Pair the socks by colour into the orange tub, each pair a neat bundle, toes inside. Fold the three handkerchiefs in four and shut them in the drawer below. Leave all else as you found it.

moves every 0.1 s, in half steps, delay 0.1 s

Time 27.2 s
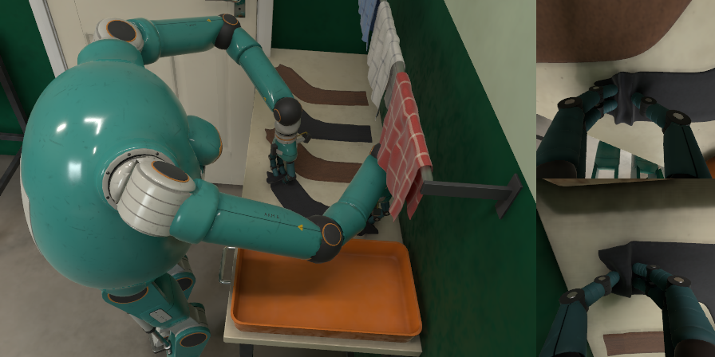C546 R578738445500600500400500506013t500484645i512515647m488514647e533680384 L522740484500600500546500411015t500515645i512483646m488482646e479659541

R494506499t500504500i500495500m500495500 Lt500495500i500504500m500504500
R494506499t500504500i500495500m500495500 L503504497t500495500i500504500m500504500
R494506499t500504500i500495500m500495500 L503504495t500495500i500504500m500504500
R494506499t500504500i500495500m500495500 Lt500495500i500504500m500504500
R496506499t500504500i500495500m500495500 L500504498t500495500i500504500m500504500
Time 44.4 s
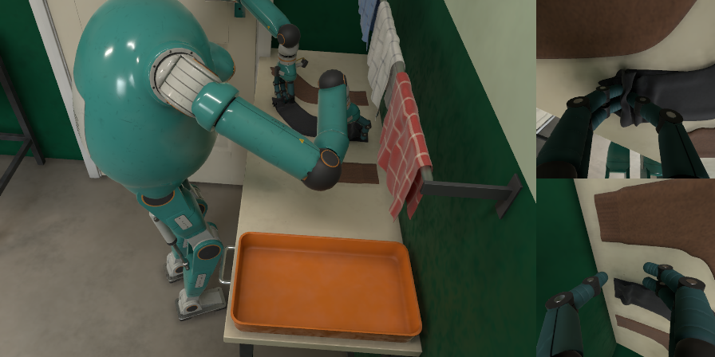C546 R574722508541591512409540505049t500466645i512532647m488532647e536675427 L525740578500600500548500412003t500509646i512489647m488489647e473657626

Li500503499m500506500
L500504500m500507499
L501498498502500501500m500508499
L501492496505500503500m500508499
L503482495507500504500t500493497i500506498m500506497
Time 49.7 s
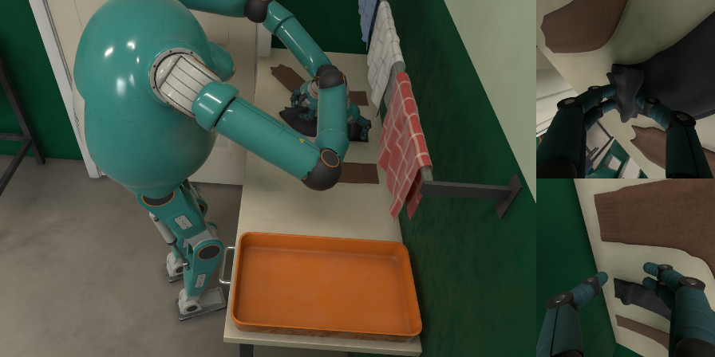C546 R574722508541591512409540505049t500466645i512532647m488532647e536675427 L537732554476585546541552425031t500525646i512477647m488476647e501655576

L503472495489500493500
L498474501484500492500
L496476507480498491500
L496480509480500491500
L492484514480500491500
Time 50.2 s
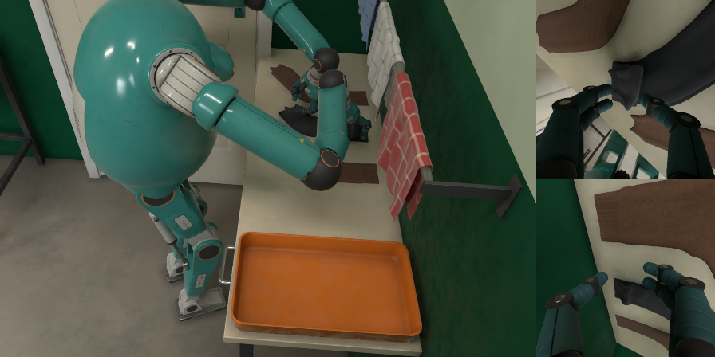C546 R574722508540591512409540505049t500466645i512532647m488532647e536675427 L538725554483593533545538419036t500527645i512474647m488474647e499650589

L491486518482500491500
L490490522484500492500
L488494524486500492500
L489496520489500495500
L492498514490500497500
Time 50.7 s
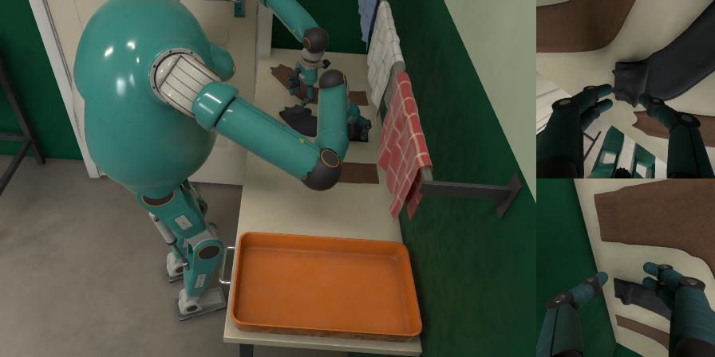C546 R574722508540591512409540505049t500466645i512532647m488532647e536675427 L535722559491598519547521414036t500527645i512474647m488474647e493648604

L496500507
hold
hold
L499500504497500497500t500499500i500502499
L496502509493500496500i500501499m500501500
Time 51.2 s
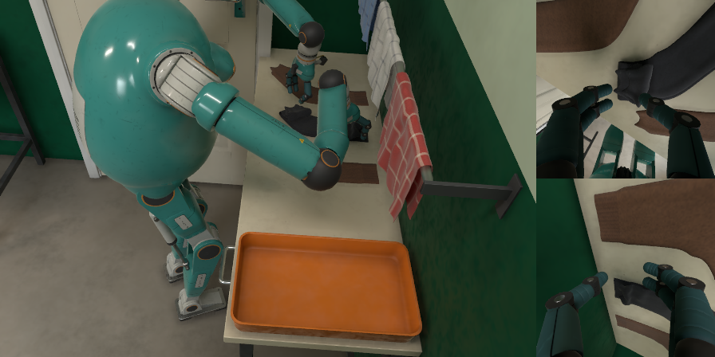C546 R574722508540591512409540505049t500466645i512532647m488532647e536675427 L534722560492599515547517413036t500527645i512474647m488474647e491648607

L492506514487500493500i500501500
L490508514484500492500
L492512514484500492500
L493514513484500492500
L493514511482500491500
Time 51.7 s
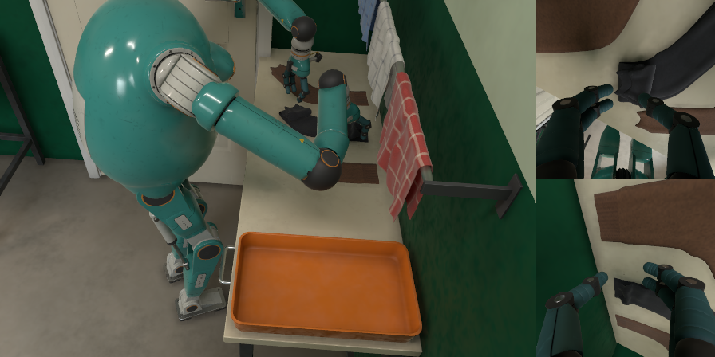C546 R574722508540591512409540505049t500466645i512532647m488532647e536675427 L532725563500600500548500412034t500526645i512475647m488475646e483651617

L494516509482500491500
L496520507484500492500
L498520506484500492500
L499520504487500493500
L499522502491500496500
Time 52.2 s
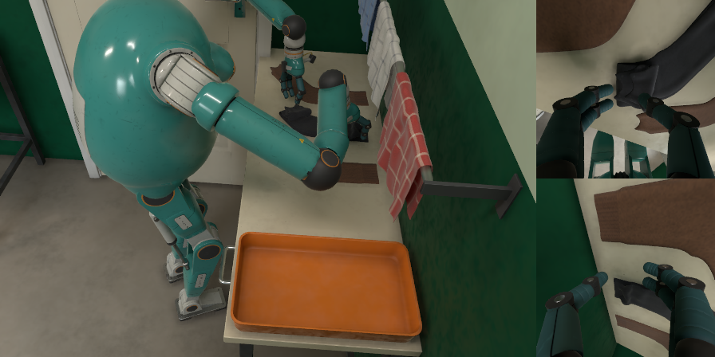C546 R574722508540591512409540505049t500466645i512532647m488532647e536675427 L531730565508599485547483413034t500526645i512475647m488475646e474656625

L500526500493500496500
L500530500495498497500
L501530498494498498500
L501526496494500498500
L501520496
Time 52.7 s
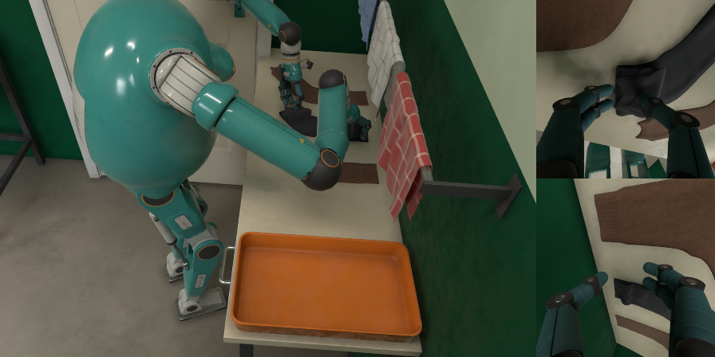C546 R574722508540591512409540505049t500466645i512532647m488532647e536675427 L531738564510597479547477415034t500526645i512475647m488475646e472662625

L502514499499500498500
L502508499
hold
hold
L501502498t500497500i500503500m500503500
L501502496498500499500t500495500i500505500m500505500
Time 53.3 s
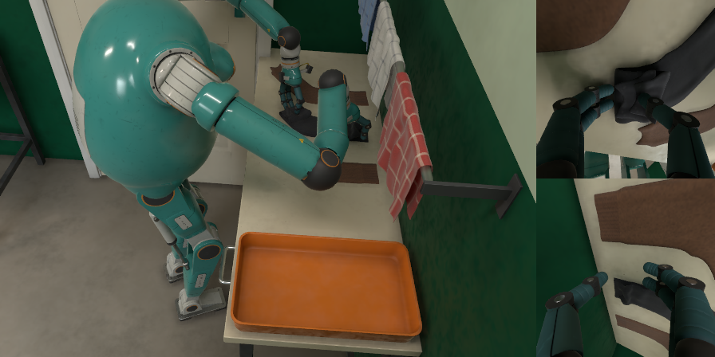C546 R574722508541591512409540505049t500466645i512532647m488532647e536675427 L532739564511597479547476415034t500526645i512475647m488475646e472663625

L502502494t500495500i500505500
L501502496498500499500t500495500i500505500m500505500
L501502496498500499500t500495500i500505500m500505500
L501502496498500499500t500495500i500505500m500505500
L503502497498500499500t500495500i500505500m500505500
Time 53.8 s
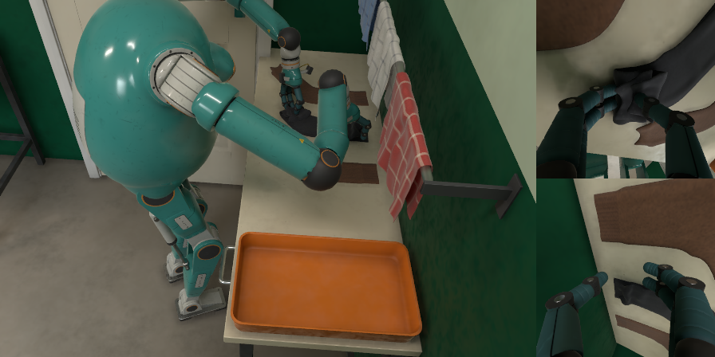C546 R574722508540591512409540505049t500466645i512532647m488532647e536675427 L532740563512597477546474415020t500520646i512482647m488482647e472664625

L503502497498500499500t500494500i500505500m500505500
L501502496499500498500t500494500i500505500m500505500
L501502496499500498500t500494500i500506500m500505500
L501504496498500499500t500493500i500506500m500505500
L501504496t500498499i500506500m500506500
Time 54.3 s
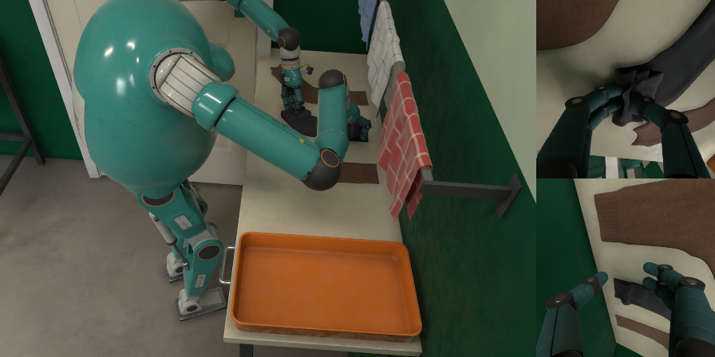C546 R574722508540591512409540505049t500466645i512532647m488532647e536675427 L533739562514596475546471416009t500514647i512489647m488488647e471664625

Li500507499m500506499
L501504498i500508499m500507499
Li500508499m500507499
Li500507499m500507499
Lt500497499m500507499
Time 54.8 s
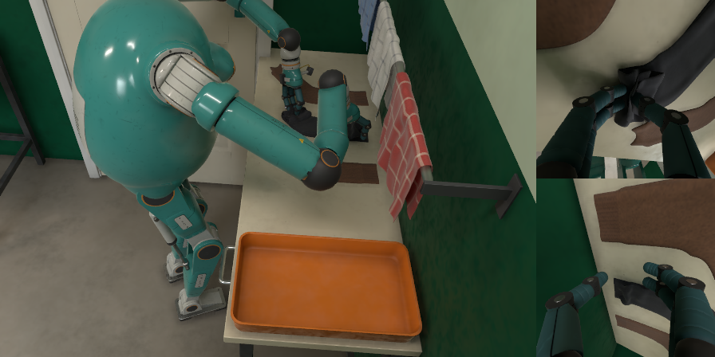C546 R574722508540591512409540505049t500466645i512532647m488532647e536675427 L533740561514596475546471416005t500517647i512495648m488494648e472664625

Lt500488495i500509495m500508496
Lt500479491i500515492m500514492
Lt500474487i500519489m500518489
Lm500518490
hold
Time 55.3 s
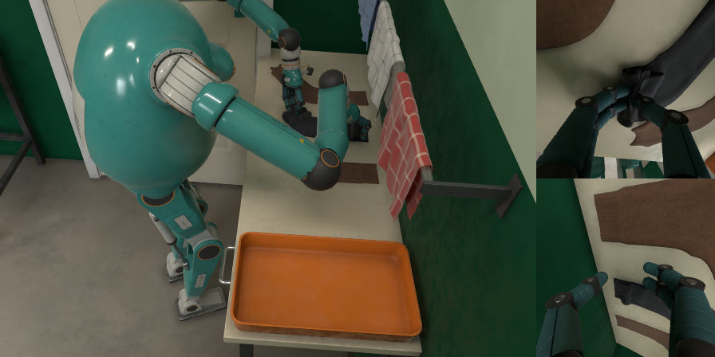C546 R574722508540591512409540505049t500466645i512532647m488532647e536675427 L533740561514596474546471416001t500514646i512498646m488496647e472664625

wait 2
L501496498502498501500
L501488496503496503500
L503480490505494503500
L505472487507490504500
L507472487507490504500i500517491
L508474486507490506500
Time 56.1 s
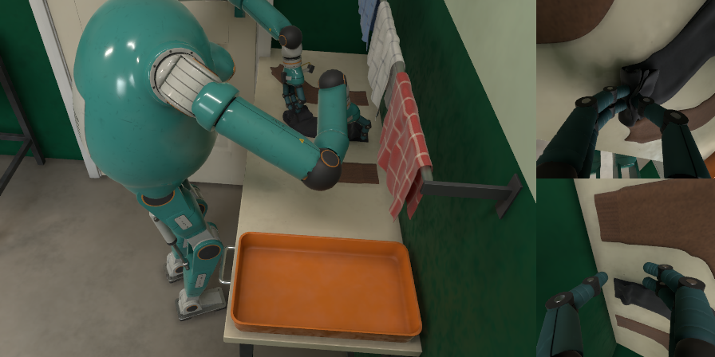C546 R574722508541591512409540505049t500466645i512532647m488532647e537675427 L534734559512597480553477418000t500514646i512498646m488496647e475661622

L510478484507486506500
L513478483507480506500
L515480481508478508500
L518480480508478508500
L520482478507480506500
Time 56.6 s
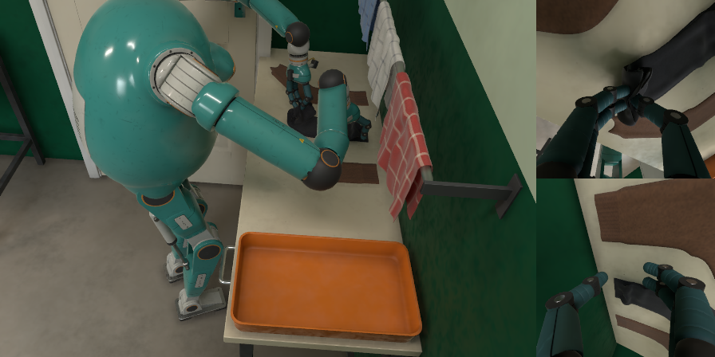C546 R574722508541591512409540505049t500466645i512532647m488532647e537675427 L538728554509599489568486428000t500514645i512498646m488496647e483657615

L523486477507480506500
L523488477507478506500
L524492479507478506500
L523496483507476506500
L525500484504476507500
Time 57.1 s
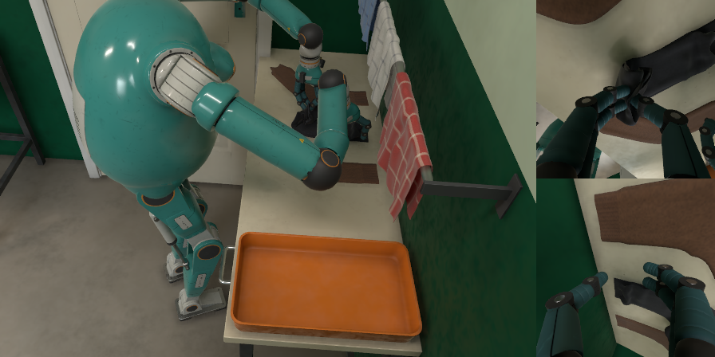C546 R574722508541591512409540505049t500466645i512532647m488532647e537675427 L544725549504600497582495443000t500514645i512498646m488496647e491655604

L526504486502476507500
L530508487503474505500m500517491
L530508489503474505500
L530510489503474505500
L529512491503476505500
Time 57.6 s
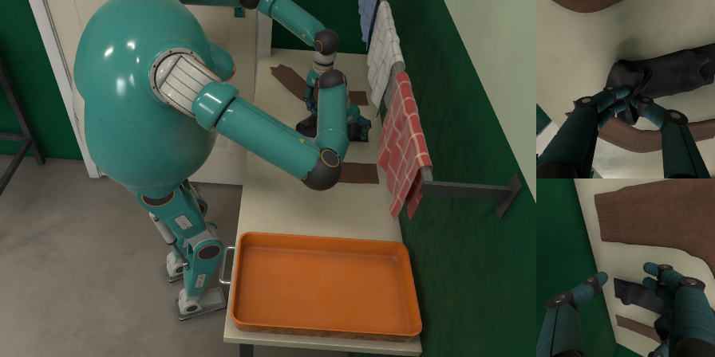C546 R574722508541591512409540505049t500466645i512532647m488532647e537675427 L551727546499600500593501463000t500513645i512498646m488496647e496657593

L527512492503478505500
L522516493503482505500
L520520495501486502500
L517522496499488502500
L515520498499490502500
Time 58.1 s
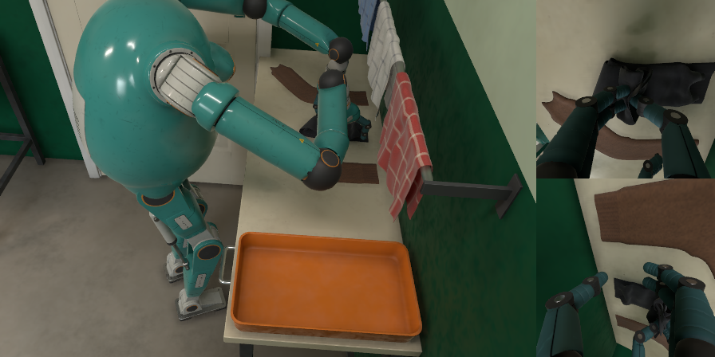C546 R574722508541591512409540505049t500466645i512532647m488532647e537675427 L558731544495600501598505480000t500513645i512498646m488496647e499659582

L511516497501492502500
L507512498502494501500
L504506499
hold
hold
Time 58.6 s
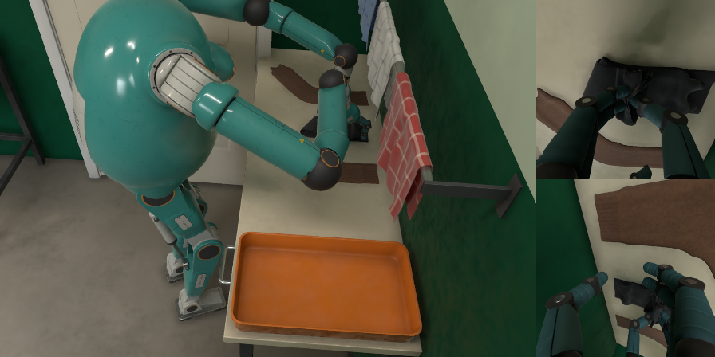C546 R574722508541591512409540505049t500466645i512532647m488532647e536675427 L560734543493600501599507485000t500513645i512498646m488496647e500660578

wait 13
L500498500t500481491i500513493m500513493
Lt500493496i500499497m500500497
L500498500t500507500i500484500m500486500
Lt500511500i500483500m500483500
Lt500513501i500481501m500483501
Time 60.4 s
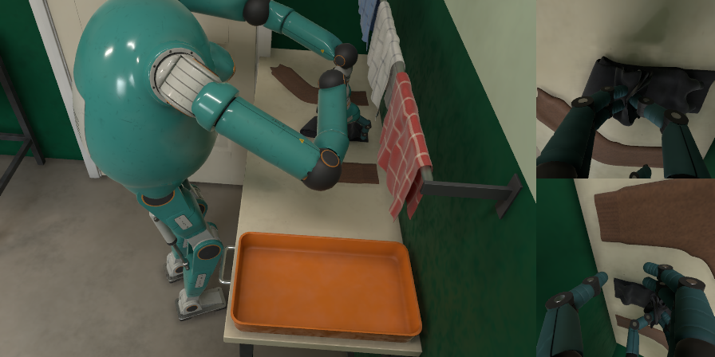C546 R574722508540591512409540505049t500466645i512532647m488532647e536675427 L560734543493600501599507485010t500516645i512489646m488488646e500660578

Lt500507501i500490501m500491501
Lt500502500m500497500
hold
Lt500499500m500501500
Li500501500
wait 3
Rt500505500i500495500m500495500 L498486499t500508500i500492500m500492500
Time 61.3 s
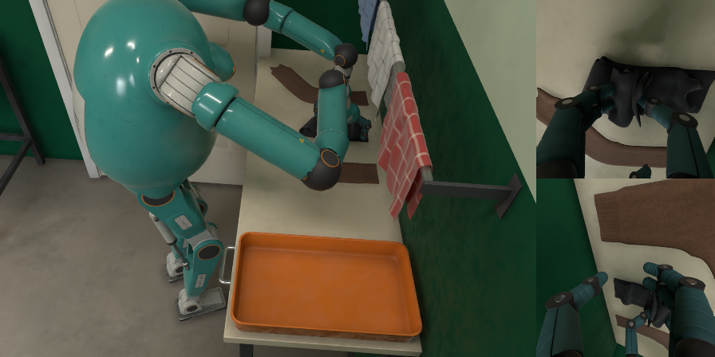C546 R574722508540591512409540505049t500466645i512532647m488532647e536675427 L560734543493600501599507485030t500524645i512477647m488477647e500660578

R498500501499500502500 L498472499499500498500
R495498503499502504500t500505500i500495500m500495500 L498460501499500496500t500506500
R492498506498502506500t500502500i500498500m500498500 L495456505499502496500
R489498510498502508500t500509498i500493499m500493499 L494462509499510498500
R487498511498502508500t500503499i500497499m500497499 L490472516499518498500
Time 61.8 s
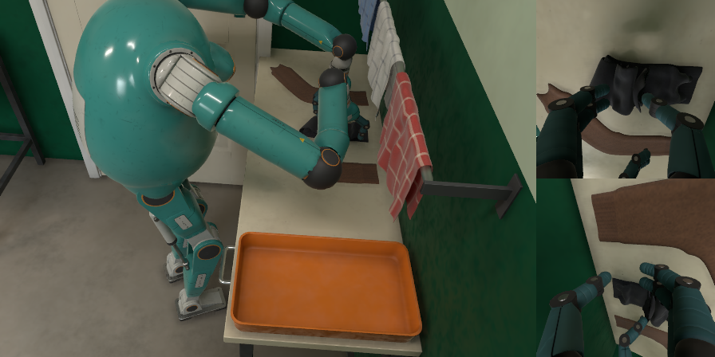C546 R573722509537592511407537506038t500472645i512527647m488527647e537675430 L559725544497600501599504484045t500532646i512470647m488469647e499655585

R483498516498504508500t500508498i500493498m500493498 L487478528499524498500
R480498522498504508500t500498501i500501500m500502500 L482480539501526498500
R475498525496502507500m500503501 L477482548500526500500
R473496526496502509500i500503501 L476484554500526500500
R472496530497504510500i500502501 L475488558499526498500
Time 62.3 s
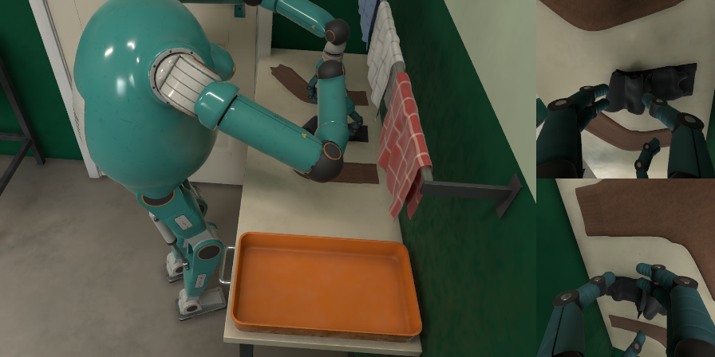C546 R566721515530595507405529508032t500475645i512524646m488525646e539676437 L554718555499600501591502459045t500532646i512469647m488469647e495651599

R472498530498504508500 L475492558499526498500
R474500528496502507500t500499500 L475494556500524500500
R476498529496502507500 L476496552500524500500
R476498527498504506500 L475498547500524500500
R476502527497504503500 L476500545500522500500
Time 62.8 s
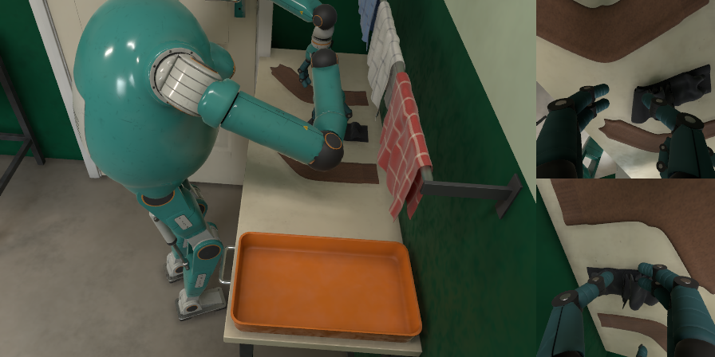C546 R559721523523597504403523511034t500474645i512525647m488525646e540678447 L546717570500600500579500438045t500532646i512469647m488469647e486650613

R478502527497502503500 L476500543500522500500
R478502529497502503500e504494532 L474500545500522500500
R478504529497502503500e508484533 L474500545500522500500
R478504527497502503500e506488533 L474500545500522500500
R478506529497504503500 L472500544500522500500
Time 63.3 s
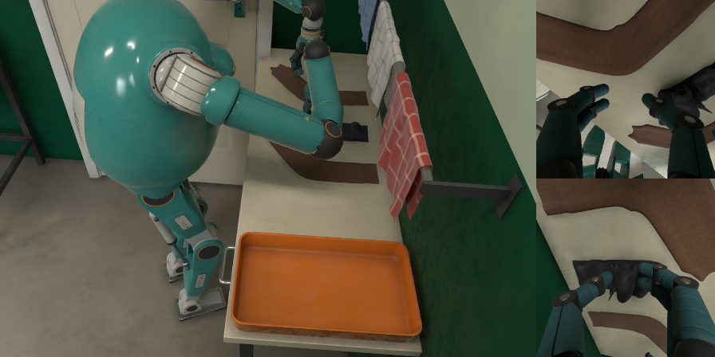C546 R553722530521598501403520512034t500474645i512525647m488525646e541676456 L540717581500600500565500424045t500532646i512469647m488469647e477648623

R480506530497504503500 L472500542500522500500
R480506528497502503500e502490532 L473500539500520500500
R484504523497502503500e506480526 L477500533502516501500
R489502518e503486519 L483500525502512501500
R493502513 L490502516499510502500
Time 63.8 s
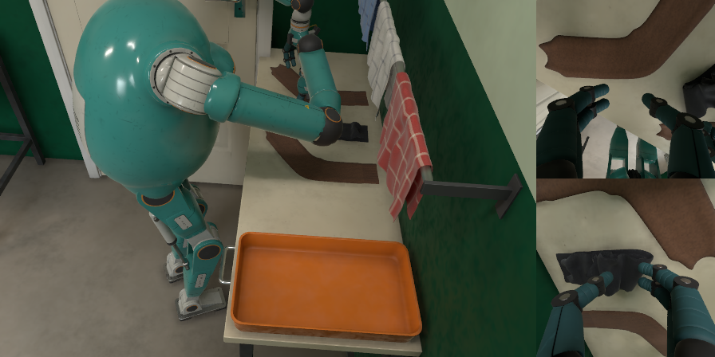C546 R548723537518598498403518514034t500474645i512525647m488525646e541674465 L533717592501600501551500414045t500532646i512469647m488469647e469647630

R495504505499500502500 L494502509
hold
hold
hold
R500504506
R498510514
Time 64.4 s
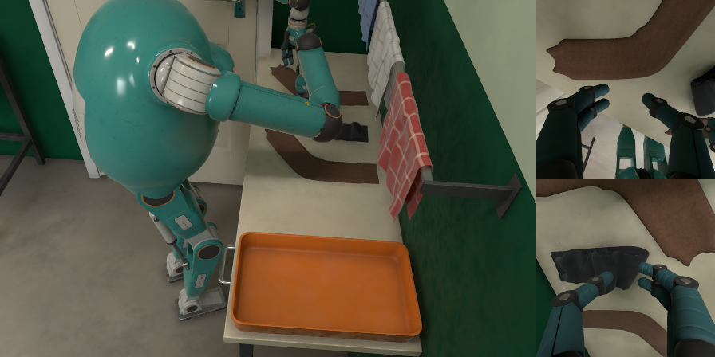C546 R547723539517598498403517514034t500474645i512525647m488525646e541674466 L532717593500600500548500412045t500532646i512469647m488469647e468647631

R497518518
R496522522500498500500
R497526518
R498528514500498500500
R500530508
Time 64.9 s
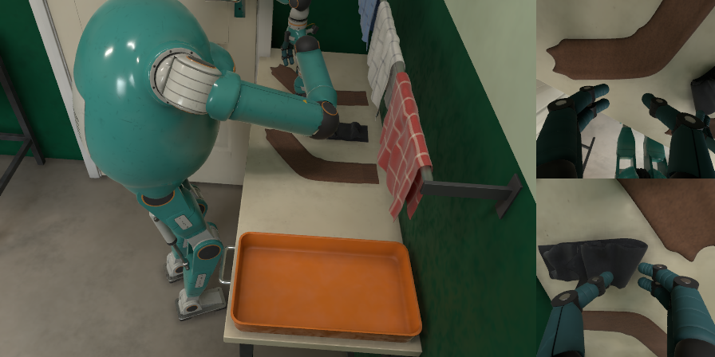C546 R547730544517599497402517513034t500474645i512525647m488525646e539676471 L532717593500600500548500412045t500532646i512469647m488469647e468647631

R501530504
R499528502
R500524500
R502518501
R499514502
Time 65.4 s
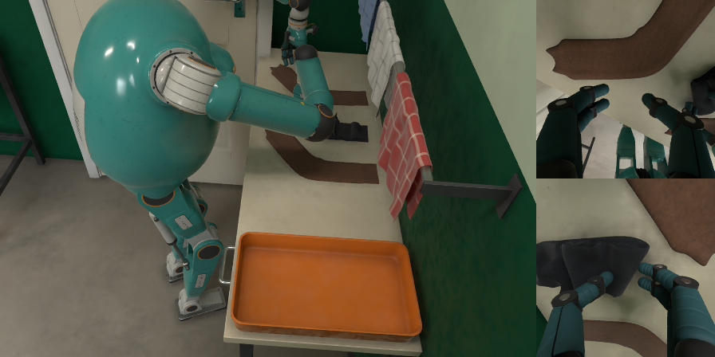C546 R547737544517599497402517513034t500474645i512525647m488525646e538679471 L532717593500600500548500412045t500532646i512469647m488469647e468647631

hold
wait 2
R502504499
R502506501
hold
hold
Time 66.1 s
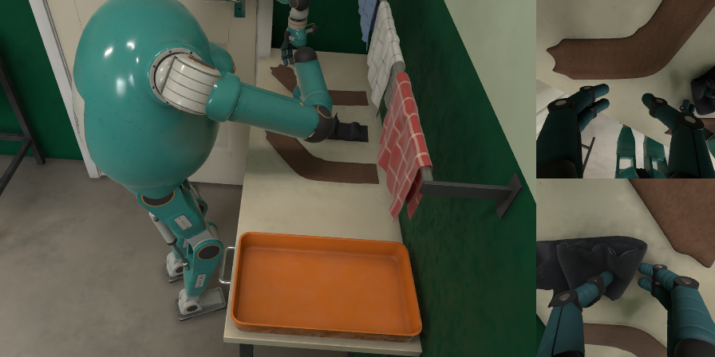C546 R547738545517599498402517513034t500474645i512525646m488525646e537680471 L532717593500600500548500412045t500532646i512469647m488469647e468647631

R502506499501500498500t500504500i500497500m500496500
R504506499501500496500i500496500
R507506498t500504500m500496500
R507506498499500498500t500505500i500496500m500496500
R507506498499500496500m500496500
R506504500t500504501i500497501m500496501
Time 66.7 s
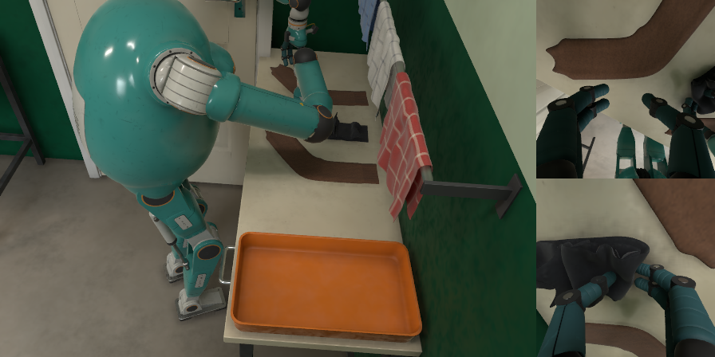C546 R548738545520598498403520513022t500480645i512519646m488518646e537680471 L532717593500600500548500412045t500532646i512469647m488469647e468647631

R504504499499500498500t500505500i500497501m500496501
R505506497499500498500t500505500i500496501m500496500
R507506498t500506500i500495500m500494500
R507506498501500498500t500506500i500495500m500494500
R506506500501500496500t500506500i500495500m500495500
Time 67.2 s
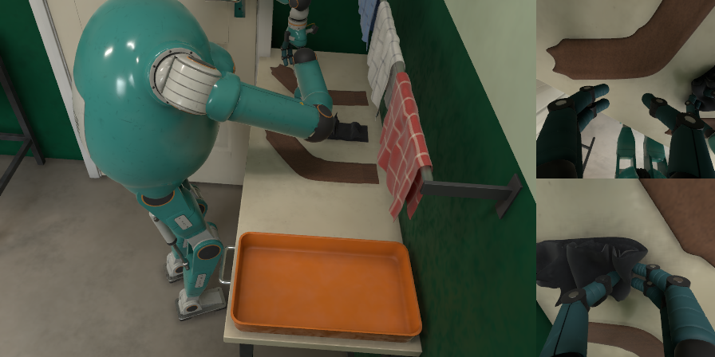C546 R549738544522598498403522513012t500485646i512516647m488512647e538679471 L532717593500600500548500412045t500532646i512469647m488469647e468647631

R504506499t500501500i500495500m500494500
R504508499499500498500t500500499i500494499m500494499
R507508498i500494499m500493499 L502500501
Ri500494499m500493499
Ri500495500
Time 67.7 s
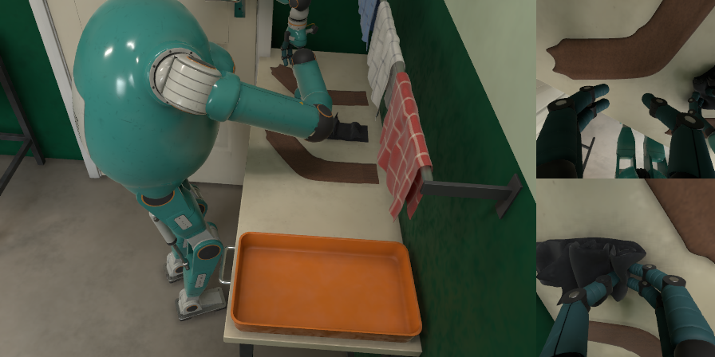C546 R550738544524597497404524513008t500484646i512511647m488507647e538679471 L532717593500600500548500412045t500532646i512469647m488469647e468647631

Rt500501500i500495500m500493499
Ri500494500
Ri500494499
Ri500493499
R504498499i500493499
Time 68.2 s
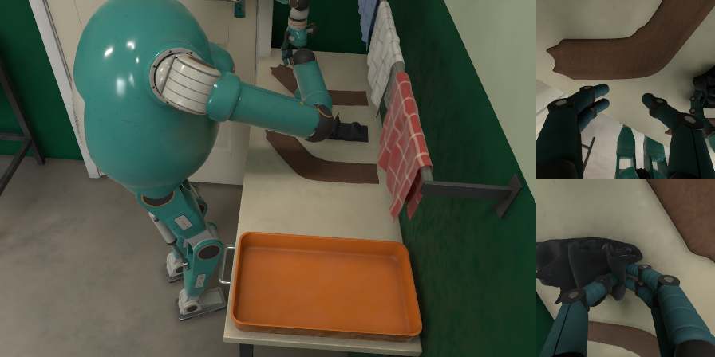C546 R550738544524597497404524513005t500483646i512506647m488503648e538679471 L532717593500600500548500412045t500532646i512469647m488469647e469647631

R507488498499500502500t500505498i500496498m500495498
R509476496501500504500t500514494i500490495m500489495
R511466499500500506500t500522490i500485492m500483491
R513462499500500506500t500525488i500483491m500481490
R515462498500500506500
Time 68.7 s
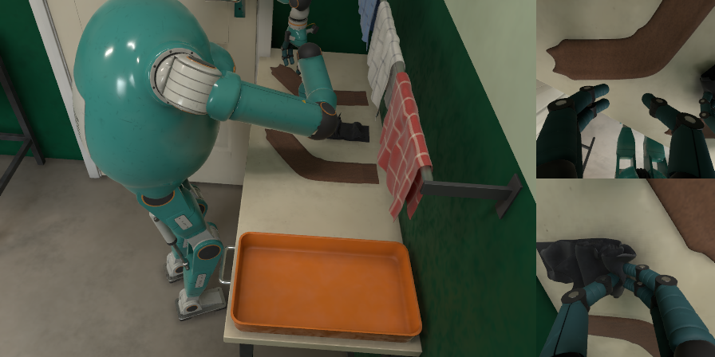C546 R553730544520598498403520513001t500485646i512503646m488502647e540676470 L532717593500600500548500412045t500532646i512469647m488469647e469647631

R515462498
R513462497500500500500
R513462497502500494500
R515462498500500492500
R515464498501500490500
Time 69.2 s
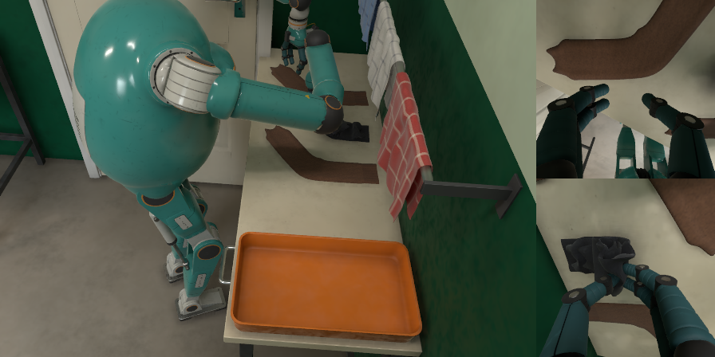C546 R557719543523597498404523513001t500485646i512503646m488502647e542670470 L532717593500600500548500412045t500532646i512469647m488469647e468647631

R517466498501500490500
R517468498500500492500
R515472498500500492500
R511478497500500494500
R507484498499500496500
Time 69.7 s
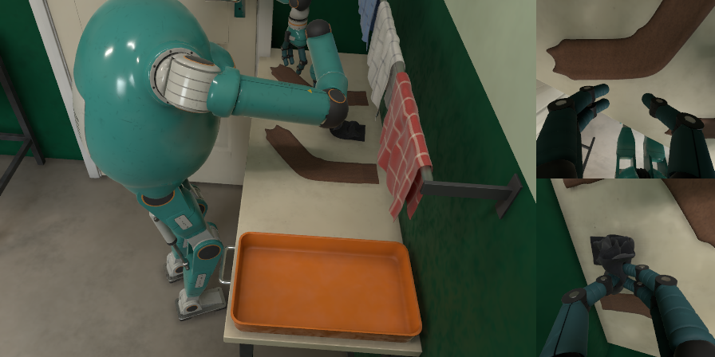C546 R561712542530595499405530513001t500485646i512503646m488502647e544665469 L532717593500600500548500412045t500532646i512469647m488469647e468647631

R504492499
hold
hold
R498480499
R499458498e509466498
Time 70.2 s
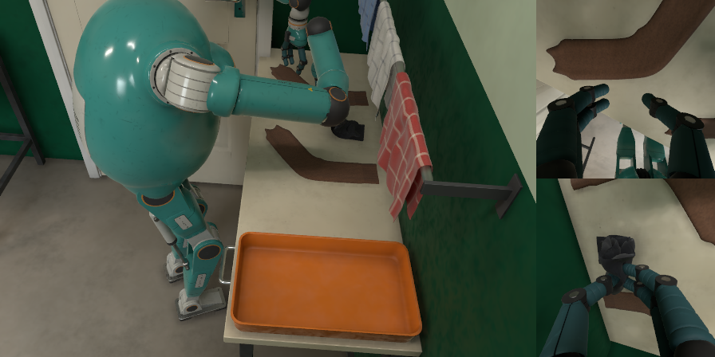C546 R561708542531595498406531513001t500485646i512503646m488502647e544664469 L532717593500600500548500412045t500532646i512469647m488469647e469647631

R502438494e516438494
R501430488e517422490
R498436483500502500500e512428485
R499448479500504500500e507442479
R498460468501510502500e508462471
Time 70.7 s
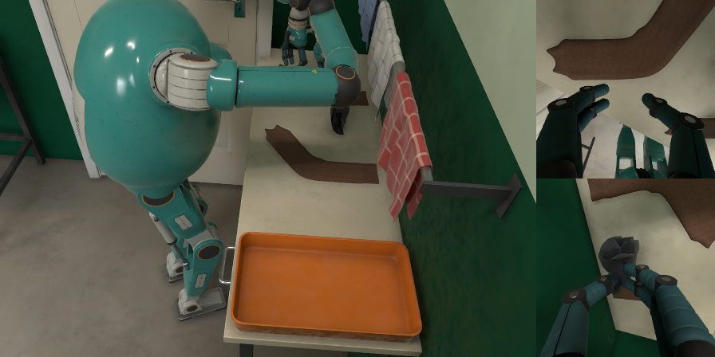C546 R561691538531595498406531515001t500485646i512503646m488502647e548646465 L532717593500600500548500412045t500532646i512469647m488469647e468647631

R496470458503516505500e506468460
R494474445505518503500e504466445
R490474433505518503500e501474434
R487480422505518505500e497488425
R486482418505516503500e492492419
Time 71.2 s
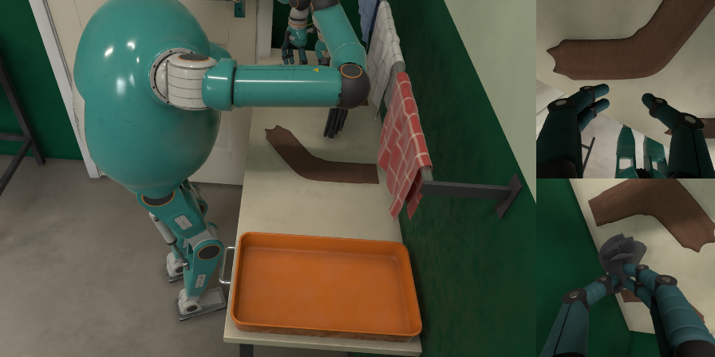C546 R559685522528596499409527531001t500485646i512503646m488501647e549639449 L532717593500600500548500412045t500532646i512469647m488469647e468647631

R487484414503516503500e487490416
R488486412503518505500e483488415
R489488415503518505500
R490490419505518503500
R491488423505520503500
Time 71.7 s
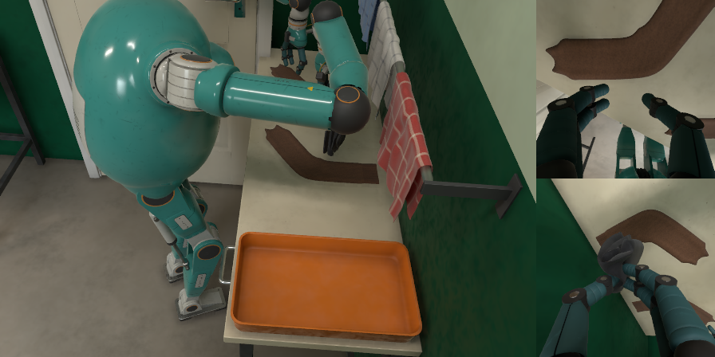C546 R555681498525597499414523546000t500485646i512503646m488501647e543636425 L532717593500600500548500412045t500532646i512469647m488469647e469647631

R490490425503522505500
R492490428503524505500
R492490428503524505500
R492492426503524503500
R492492426505524503500
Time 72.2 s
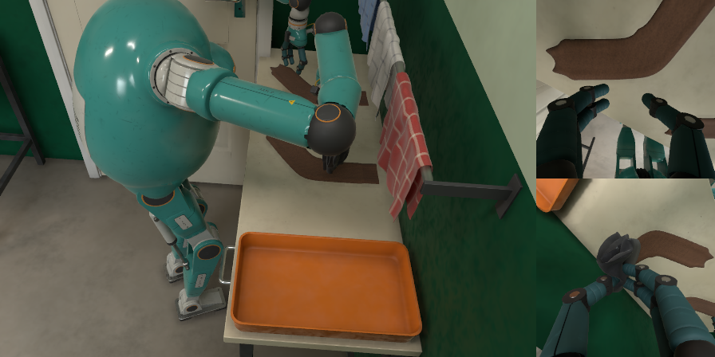C546 R552678476521598498428517567000t500485645i512503646m488501647e531630405 L532717593500600500548500412045t500532646i512469647m488469647e468647631

R492492428505524505500t500523489
R492492426503524505500
R492492426503524503500
R494494426505524503500
R494496426505524505500
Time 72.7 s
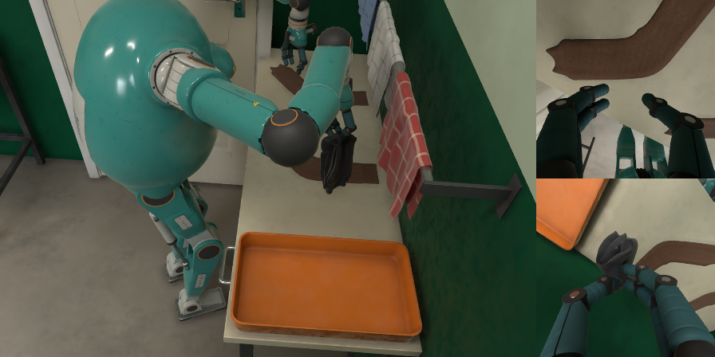C546 R550676457517598499443511581000t500485645i512503646m488501647e510620390 L532717593500600500548500412045t500532646i512469647m488469647e469647631

R495496424503524505500
R495496424503524503500
R494498426503524503500
R495498424503522503500
R497500423503522503500
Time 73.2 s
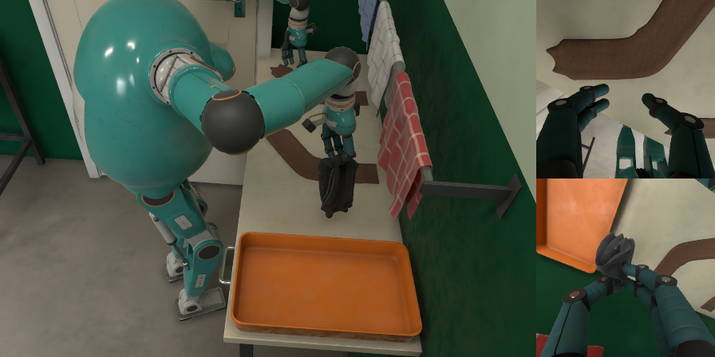C546 R549676434513599499464506593000t500485645i512503646m488501647e488607385 L532717593500600500548500412045t500532646i512469647m488469647e468647631

R496500420501522504500
R496500418501520504500
R496500418501520504500e456486501
R496502420501520502500m500482490e465492499
R497502423501520502500
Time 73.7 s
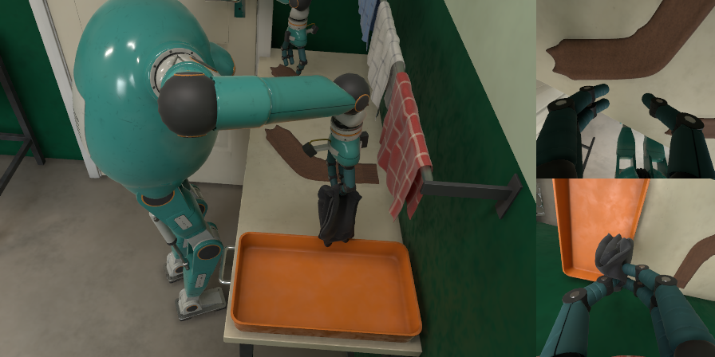C546 R547676411510600499482502598000t500486645i512503646m488501647e475601385 L532717593500600500548500412045t500532646i512469647m488469647e469647631

R499500423501522504500
R500504428501522504500
R501504432501520504500
R504508437501518504500
R504514443501516504500
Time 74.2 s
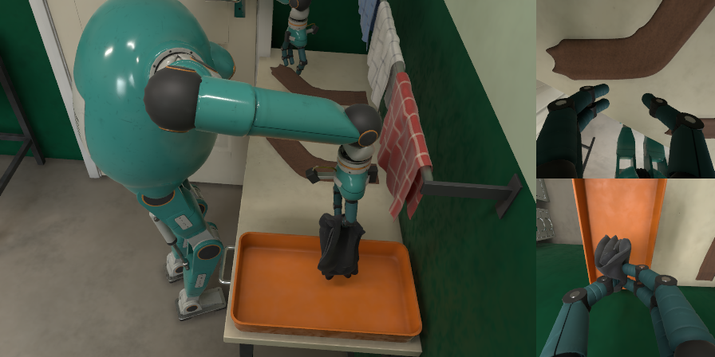C546 R547677394506600500500500600000t500486645i512503646m488501647e473600386 L532717593500600500548500412045t500532646i512469647m488469647e468647631

R504530453500510506500
R503544464498506506500
R504540476498504506500
R502528484
R500516492
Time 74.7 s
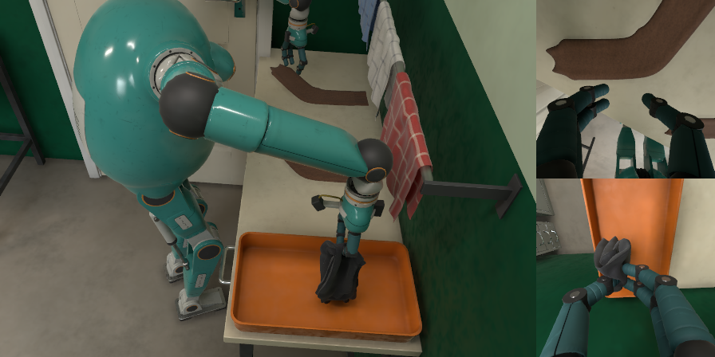C546 R548687384500600500506500600000t500486645i512503646m488501647e478602385 L532717593500600500548500412045t500532646i512469647m488469647e468647631

hold
hold
hold
hold
hold
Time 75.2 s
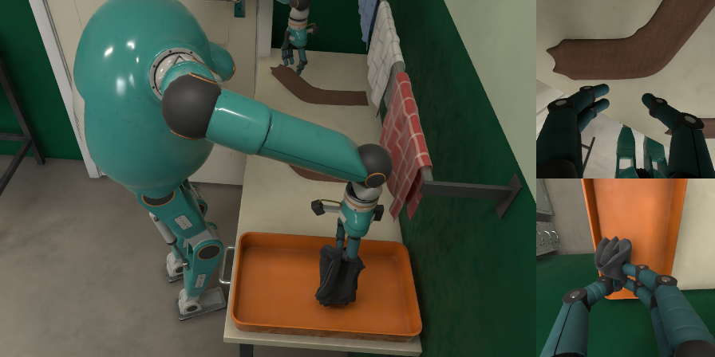C546 R548687384501600499506500600000t500486645i512503646m488501647e478602385 L532717593500600500548500412045t500532646i512469647m488469647e468647631

E493497
E471490
E438479
E408468
E390462
